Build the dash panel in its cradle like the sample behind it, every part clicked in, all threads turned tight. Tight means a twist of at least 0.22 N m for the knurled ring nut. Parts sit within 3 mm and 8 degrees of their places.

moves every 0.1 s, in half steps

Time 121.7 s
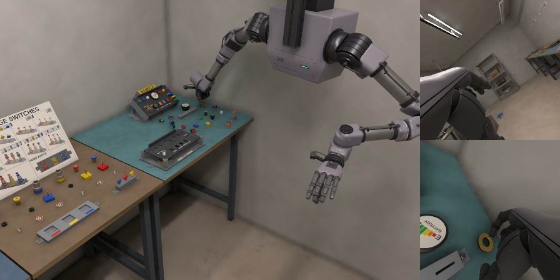C530 R497738780512599500510499599029t515516608i524577610m505543574r489540566l473537560e541630733 L590689487467577445539564566096t515512623i526395624m505394625r484394622l460398603e695644538

R518506548502524521500
R511504529500516513500
hold
R500500500
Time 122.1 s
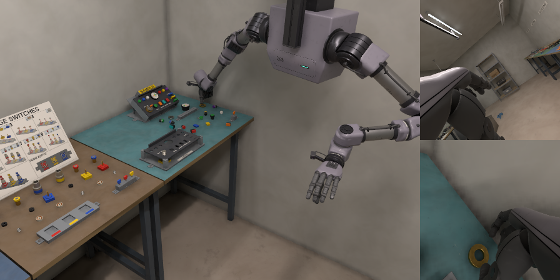C530 R500739789500600500525500597029t515516608i524577610m505543574r489540566l473537560e543632732 L590689487467577445539564566096t515512623i526395624m505394625r484394622l460398603e695644538

R500500500
R500502500
R497514501
R497526501
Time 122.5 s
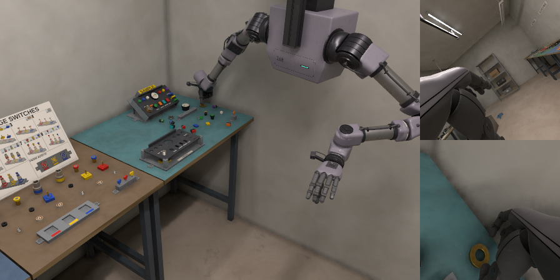C530 R499740789500600500525500597029t515516608i524577610m505543574r489540566l473537560e543634731 L590689487467577445539564566096t515512623i526395624m505394625r484394622l460398603e695644538

R500530500
R500528500t500501500i500498500
R500522500t500502500i500499500
R501514498t501506499i500494498m500500499r500500499l500500499
